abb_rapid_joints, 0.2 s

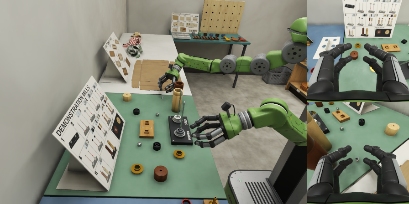R joints 32 52 14 24 91 -103 33, 723 -341 868, 50 69 -52, 81 -59 0, 28, tips 18 -22 147, 18 22 147, -18 22 147, -18 -22 147. L joints 15 -24 85 65 41 -76 93, 661 271 1014, 89 -8 -44, -8 -100 0, 28, tips 18 22 147, 18 -22 146, -18 -22 147, -18 22 146. Torso joints 600. Base. Camera 845 821 1480, -4 -85 -52, -100 2 5
T_ROB_R: MoveAbsJ [31.6,51.6,13.7,23.6,91.0,-103.3,33.4], vmax, fine, tool0;
T_ROB_R: g_MoveTo 28.1;
T_ROB_R: Set_thumb [18.4,-22.1,146.7];
T_ROB_R: Set_index [18.4,22.0,146.5];
T_ROB_R: Set_middle [-18.4,21.8,146.8];
T_ROB_R: Set_ring [-18.4,-22.1,146.7];
T_ROB_L: MoveAbsJ [14.8,-24.3,84.8,64.6,40.9,-75.6,93.5], vmax, fine, tool0;
T_ROB_L: g_MoveTo 28.0;
T_ROB_L: Set_thumb [18.4,21.8,146.7];
T_ROB_L: Set_index [18.4,-22.2,146.4];
T_ROB_L: Set_middle [-18.4,-22.1,146.8];
T_ROB_L: Set_ring [-18.4,21.7,146.4];
Set_torso [599.7];
Set_base [0.0,0.0,0.0];

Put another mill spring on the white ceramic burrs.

T_ROB_R: MoveAbsJ [31.4,52.9,12.5,22.7,90.3,-103.3,32.8], vmax, fine, tool0;
T_ROB_R: g_MoveTo 28.5;
T_ROB_R: Set_index [18.4,22.6,146.6];
T_ROB_R: Set_middle [-18.4,22.1,146.9];
T_ROB_R: Set_ring [-18.4,-21.7,146.8];
T_ROB_L: MoveAbsJ [15.2,-24.0,84.9,64.3,41.2,-75.7,93.3], vmax, fine, tool0;
T_ROB_L: g_MoveTo 27.6;
T_ROB_L: Set_thumb [18.4,21.7,146.5];
T_ROB_L: Set_index [18.4,-21.5,146.7];
T_ROB_L: Set_middle [-18.4,-21.8,146.7];
T_ROB_L: Set_ring [-18.4,21.6,146.3];
